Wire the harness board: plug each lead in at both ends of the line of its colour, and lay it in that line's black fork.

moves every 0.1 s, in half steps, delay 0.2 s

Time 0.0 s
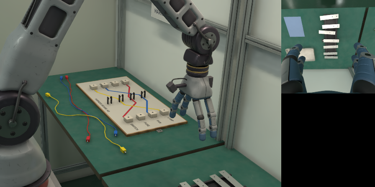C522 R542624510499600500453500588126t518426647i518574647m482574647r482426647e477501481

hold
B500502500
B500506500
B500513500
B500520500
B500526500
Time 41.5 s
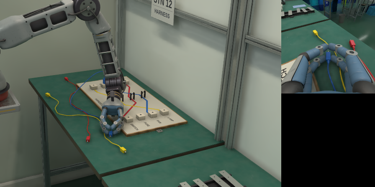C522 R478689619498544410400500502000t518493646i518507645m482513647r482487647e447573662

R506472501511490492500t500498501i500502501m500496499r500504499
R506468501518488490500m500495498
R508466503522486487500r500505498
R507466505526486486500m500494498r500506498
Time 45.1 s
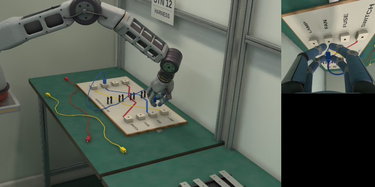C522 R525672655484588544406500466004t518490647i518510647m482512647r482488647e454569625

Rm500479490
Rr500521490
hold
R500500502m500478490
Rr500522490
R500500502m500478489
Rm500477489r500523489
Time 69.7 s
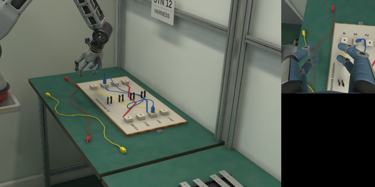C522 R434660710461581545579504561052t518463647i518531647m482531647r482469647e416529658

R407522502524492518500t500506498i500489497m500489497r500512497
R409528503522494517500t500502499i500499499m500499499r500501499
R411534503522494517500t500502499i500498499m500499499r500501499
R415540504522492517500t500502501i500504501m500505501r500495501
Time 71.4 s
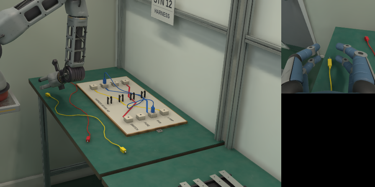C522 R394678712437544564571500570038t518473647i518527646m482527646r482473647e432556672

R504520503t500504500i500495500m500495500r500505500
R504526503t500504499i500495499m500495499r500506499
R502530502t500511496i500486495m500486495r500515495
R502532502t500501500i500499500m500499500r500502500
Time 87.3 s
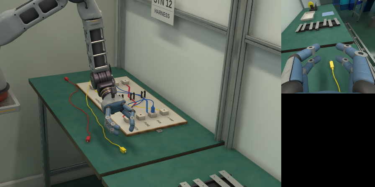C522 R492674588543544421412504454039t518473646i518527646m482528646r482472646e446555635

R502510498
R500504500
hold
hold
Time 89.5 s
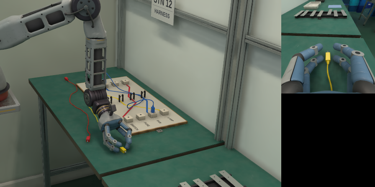C522 R491689588549544425416500446023t518481647i518520646m482520646r482480647e452567635

Rt500506500i500496500m500495500r500506500
Rt500506500i500495500m500495500r500506500
Rt500506500m500495500r500506500
Rt500506500i500495500m500495500r500506500
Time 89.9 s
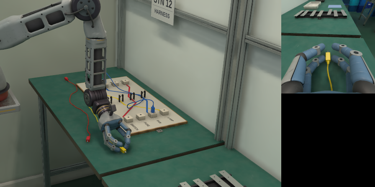C522 R491689588549544425416500446010t518489647i518515646m482514647r482486647e452567635

Rt500506500i500495500m500500499r500501499
Rt500505500i500495500m500500499
Ri500495500
Ri500495500
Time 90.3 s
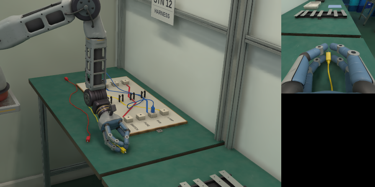C522 R491689588549544425416500446000t518495647i518510647m482515647r482487647e452567635

Ri500495500
Rt500507497i500491496m500491497r500510497
Rt500505498i500495497m500494498r500506498
Rt500506497r500506498
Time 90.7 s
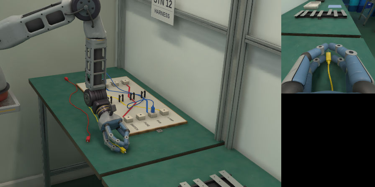C522 R491689588549544425416500446000t518495647i518507647m482514646r482488647e452567635

Rt500505498r500506498
hold
R500496500t500502499i500496499m500495499r500505499
R500490502502500500500t500497499i500500499r500503499
R502480502507500497500t500493500i500502500m500496500r500502500
R505470505513502496500
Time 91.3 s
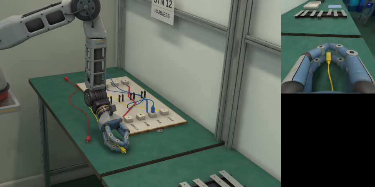C522 R491688588549545425416500446000t518496647i518509647m482514647r482488647e452566635

R509464509521504495500t500497500i500501500m500495499r500504499
R512460516527504492500m500494499
R515460520534504491500m500494499r500506498
R515464524538504491500m500493498
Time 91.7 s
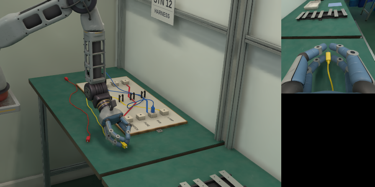C522 R493681590550553431415512448004t518490647i518510646m482513647r482487648e446555633

R518466529538504491500m500493498r500507498
R522470532538504491500m500492497
R523472534539504494500r500508497
R525476538539504496500m500491497r500509497
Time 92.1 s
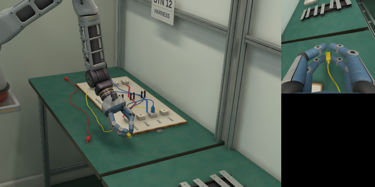C522 R497674597552566446415531457004t518490646i518510646m482513648r482487648e438542629

R526478540539502498500r500509496
R528480543539502498500r500510496
R528482545540502500500m500490496r500511496
R531486549540502502500r500511496
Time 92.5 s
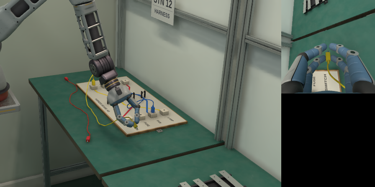C522 R502670606553578466416544470004t518490646i518510646m482513648r482487648e431535626

R533488549540502504500m500489495
R535490552537502508500r500512495
R536492554537500510500m500488495
R540494558539498512500r500513495
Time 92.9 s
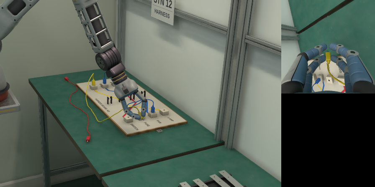C522 R508668616551585486414549483004t518490646i518510646m482512647r482487648e430533624

R542494559538498514500
R542496561536498517500m500487494r500514494
R543500563533496521500
R545502565531496523500m500486494r500515494
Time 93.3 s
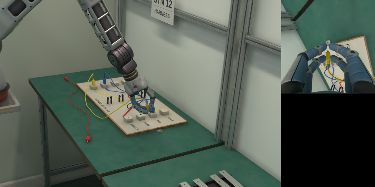C522 R518667631541590514409542497004t518490646i518510646m482512647r482487647e433537622

R546504570529494524500
R548508574528492526500m500485494r500516494
R548512574524490528500
R544516569520490529500m500484494r500516493
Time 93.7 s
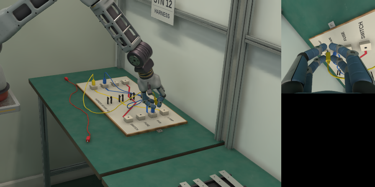C522 R526667644526591532404528500004t518490646i518510646m482512647r482487647e443548624

R536516558516490527500r500517493
R528516545511492524500
R518510529506494517500m500483493r500517492
R510508518502496510500r500518492
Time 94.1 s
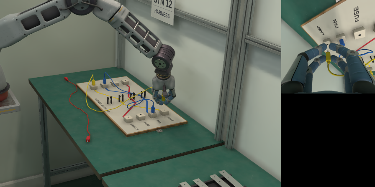C522 R534671658505589546400507496004t518490646i518510646m482513647r482488647e453567627

Rm500482492
R500502502502500502500
Rm500481492r500519492
Rr500519491
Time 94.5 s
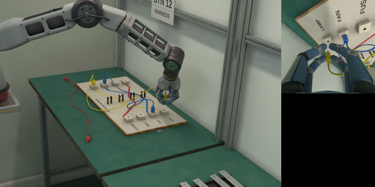C522 R536672662497588547400500493004t518490646i518510646m482513647r482488647e455572628

Rm500480491
R500502500r500520491
R502508500498500502500
R502518500495500505500m500479490
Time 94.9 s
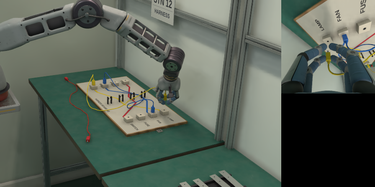C522 R536672662497588548400500493004t518490646i518510646m482512647r482488647e455573628

R500530500495500505500r500521490
R500538500497500506500m500478490
R500534500497500504500
R500524500r500522490
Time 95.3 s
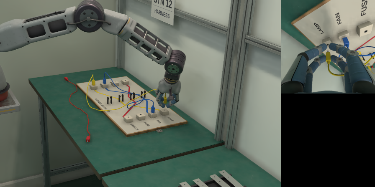C522 R536678662493589545400496493004t518490646i518510646m482512647r482488647e457578629

R500510500m500477489
Rr500522489
Rr500523489
Rm500476489
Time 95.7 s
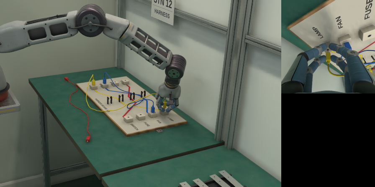C522 R536681662493589544400495493004t518490646i518510646m482512647r482488647e458581629

hold
R500502500m500476488r500524488
R500506500
R500510500m500475488
R500510500
R500510502m500475487r500525487
R500512502m500474487
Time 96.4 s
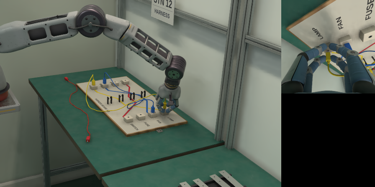C522 R536683662493589544400495493004t518490646i518510646m482512647r482488647e458582629

R500514502
R500516502m500474487r500526487
R500518502
R499518504m500473487
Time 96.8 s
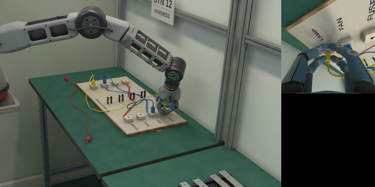C522 R536684662493589545400495493004t518490646i518510646m482512647r482488647e458583629

R499520504m500473486r500526487
R499524504m500472486r500526487
R497528506
R497532506
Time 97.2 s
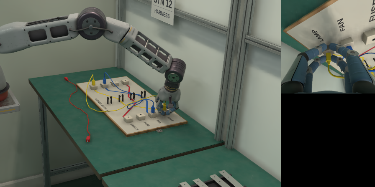C522 R536685662493589545400496493004t518490646i518510646m482513647r482489646e458584629

R497534506m500470486
R500502502500500500500m500469486
R498500502498500502500m500468486r500524489
Rr500525489
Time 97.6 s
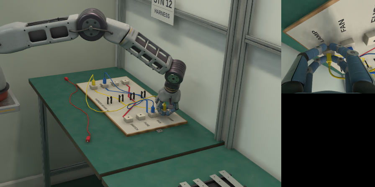C522 R536686662493588546400496493004t518490646i518510646m482514646r482490645e458584628

Rm500468485
hold
Rm500467484r500526488
R499506504
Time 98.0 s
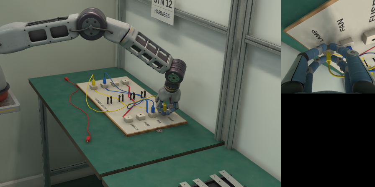C522 R536685662493589546400495493004t518490646i518510646m482513648r482489647e458584629

R497500504m500466483
R497496504498502500500m500466482
Rr500527487
R500498502498500500500r500528486
Rm500467481r500529485
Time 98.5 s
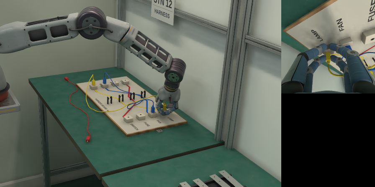C522 R536684662493589545400496494004t518490646i518510646m482511648r482488648e458582629

hold
Rt500498500i500502500m500469481r500528485
R500502502t500495500i500505500m500473482r500524485
Rt500491500i500508500m500477483r500520486
R502502502t500490500i500511500m500482485r500515488
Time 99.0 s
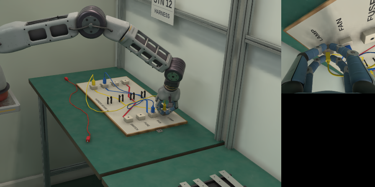C522 R536685662493589545400496493009t518487646i518512646m482511647r482487647e458582629

Rt500489500i500512500m500488488r500510490
Rt500490500i500511500m500493491r500506492
Rm500496493r500504494
R500494498m500499496r500502497
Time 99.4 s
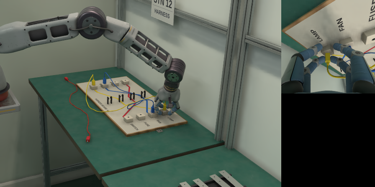C522 R536685662493589544400495493033t518474647i518523646m482512641r482486642e458583629

Ri500505501m500501499r500499499
R501488492i500505501m500504501r500497501
R502480486i500505501m500506503r500495502
R503464478i500502500m500509505r500491504
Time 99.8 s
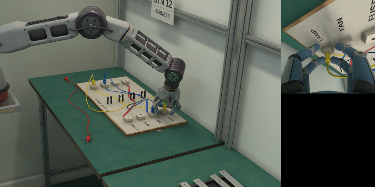C522 R536683661493589544400496493040t518472647i518528647m482514640r482484641e458582629

R502448476i500499500m500511505r500490505
R501430480m500509504
R502422488m500506502r500495502
R501434496
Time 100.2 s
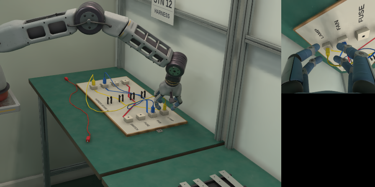C522 R536673657493589545400496494040t518472647i518529647m482525645r482474646e456575626

R500456498
R500480500
hold
hold
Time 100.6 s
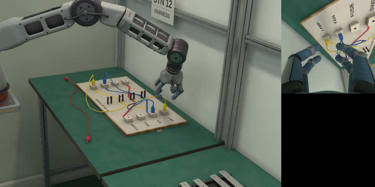C522 R536663656493589545400496494040t518472647i518528647m482527646r482472646e454570626

Rm500501500
Rt500492502i500508502m500508502r500492502
Rt500479504i500523504m500524504r500477504
Rt500464502i500536502m500536502r500463502
Rt500464498i500534498m500534499r500463498
Rt500475496i500526496m500526496r500474496
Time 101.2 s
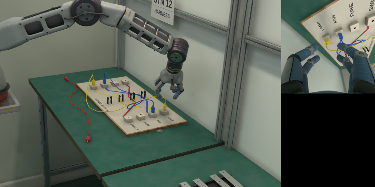C522 R536663657493589545400495493067t518458650i518542650m482542650r482458650e454570626

Rt500490498
Rt500495499
hold
hold
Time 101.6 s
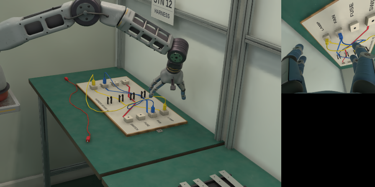C522 R536663657493589545400495493126t518427647i518573647m482573647r482427647e454570626

R496494501500504502500t500507500i500498500m500498500r500502500
R489490504499510504500t500511500i500495500m500494500r500505500
R481482507499518504500t500512500i500492500m500491500r500508500
R473478508499524506500t500509500i500490500m500490500r500510500
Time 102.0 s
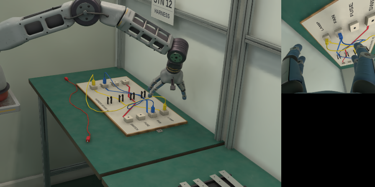C522 R536662657493589545400494496126t518430647i518572647m482572647r482427647e453568626

R462472511501530508500t500506500i500490500m500490500r500511500
R453474515501536510500t500505500i500490500m500489500r500511500
R449478517499538510500t500504499i500490499m500489499r500510499
R447482516499538510500t500505500i500490500m500489500r500511500
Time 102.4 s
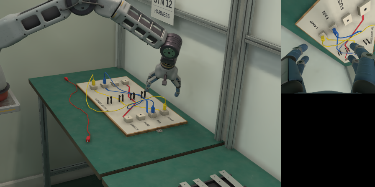C522 R529657659498589546402490515103t518441647i518560647m482560647r482440647e447555627

R445486516501536510500t500506500i500490500m500489500r500511500
R445488516501536510500t500507500i500489498m500489495r500511496
R445492516501536510500t500507500i500489493m500488490r500511491
R445494516501538510500t500508499i500489489m500488486r500511487
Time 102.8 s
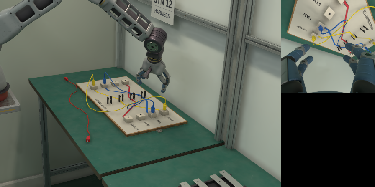C522 R516653663505589546413482545082t518449647i518547647m482544646r482455646e437542629

R445498516500538512500t500508495i500490486m500490488r500510487
R445500518498536512500t500508492i500490490m500490493r500510492
R445502518499536510500t500508489i500490494m500490497r500510496
R445504518501538510500t500509488i500490498m500490499r500510499
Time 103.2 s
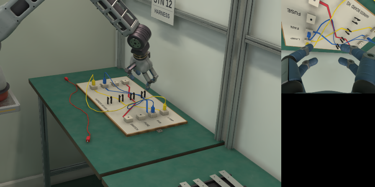C522 R504653666511589544430475568056t518460642i518532633m482530631r482469632e429533631

R445506516501538510500t500510492i500490500m500493500r500511500
R445508516501536510500t500509496i500495500m500495500r500505500
R445510516501536510500t500507499i500495500m500496500r500505500
R445514516499536510500t500506500i500496500
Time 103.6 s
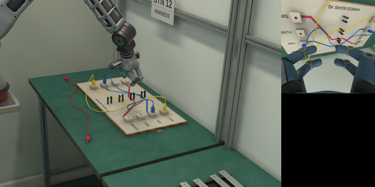C522 R492654670516590540454471584034t518471631i518521631m482521631r482480631e422527634

R447516516498538512500t500506500
R447516516501538510500t500506500m500499500
R449520517501536510500t500505500
R449522515501536510500t500501499i500497499m500498499r500503499
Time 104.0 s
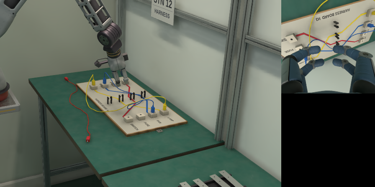C522 R481657674520591535482468593023t518479631i518518631m482518630r482482631e416523638

R451526515501536510500t500504497i500492496m500492497r500508496
R451528515501538510500t500500499i500499500m500500501r500501500
R455532516501538510500t500501501i500502501r500498501
R458532514501536510500m500504502
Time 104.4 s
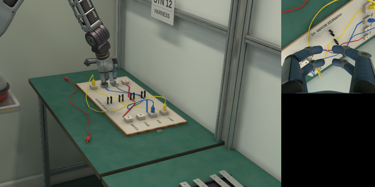C522 R470663677522593530510467594014t518483629i518513629m482514629r482487628e413522643

R462534513501534510500t500501501r500497501
R466536511501532508500
R468536509499530508500
R473534508499530508500
